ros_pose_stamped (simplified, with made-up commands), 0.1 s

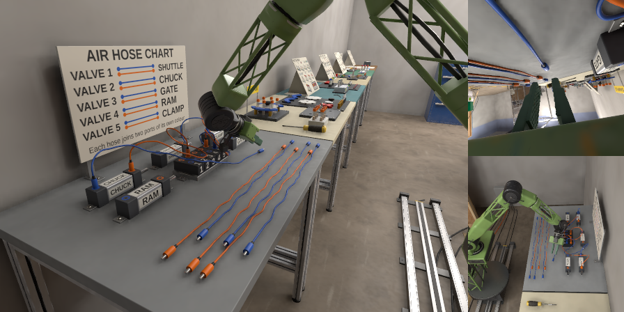R 808 -174 47, -25 -77 -59, 95 -30 -1, 22. Base. Camera 472 704 371, 41 -83 -37, -90 -44 1
pose: {position: {x: 0.8083, y: -0.1739, z: 0.0470}, orientation: {x: 0.718, y: 0.527, z: -0.369, w: 0.265}}
gripper: {position: 0.0225}
base: {forward: 0.0000, left: 0.0000, turn_left: 0.000}

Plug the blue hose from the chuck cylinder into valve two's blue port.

pose: {position: {x: 0.8040, y: -0.1967, z: 0.0280}, orientation: {x: 0.683, y: 0.541, z: -0.386, w: 0.302}}
base: {forward: 0.0000, left: -0.0001, turn_left: 0.000}
